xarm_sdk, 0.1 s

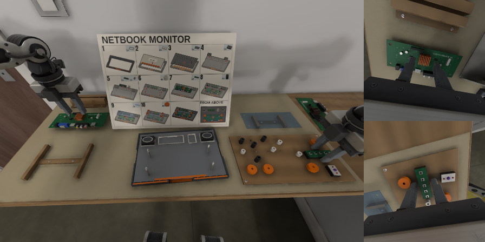R 371 -395 877, 0 0 -100, -100 -9 0, 33. L 469 406 906, 0 0 -100, 9 -100 0, 41. Base. Head 4 47. Camera 120 5 1255, 68 4 -73, 7 -100 0
right.set_servo_cartesian([370.5, -395.3, 877.1, 179.9, 0.2, -84.7])
right.set_gripper_position(252)
left.set_servo_cartesian([468.9, 406.0, 906.1, 179.8, -0.2, 5.4])
left.set_gripper_position(316)
base.move(0.0, 0.0, 0.0)
head.move(3.8, 47.1)

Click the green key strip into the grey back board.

right.set_servo_cartesian([370.8, -395.1, 875.5, 180.0, 0.1, -84.6])
left.set_servo_cartesian([468.8, 406.1, 906.0, 179.8, -0.2, 5.4])
